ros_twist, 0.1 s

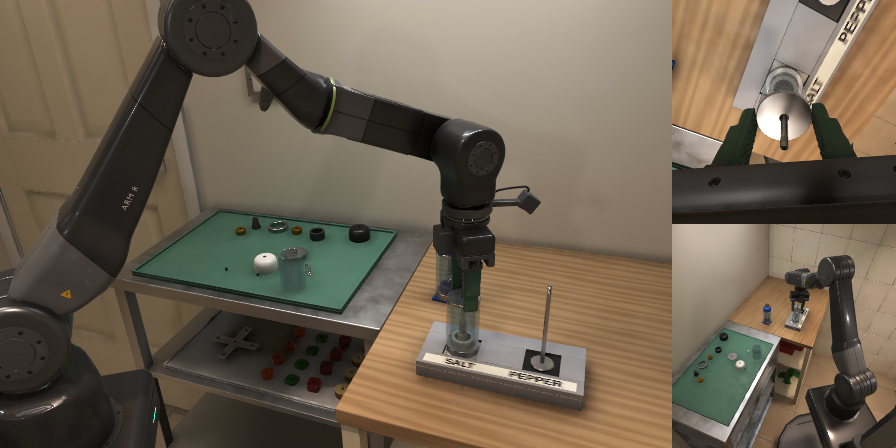R 660 37 130, 0 0 -100, -8 -100 0, 49. Base. Camera 364 -651 603, 14 89 -43, 98 -19 -7

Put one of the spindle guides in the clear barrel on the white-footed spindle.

twist: {linear: {x: 0.000, y: 0.000, z: 0.000}, angular: {x: 0.00, y: 0.00, z: 0.00}}
gripper: {position: 0.066}
cmd_vel: {linear: {x: 0.000, y: 0.000}, angular: {z: 0.00}}
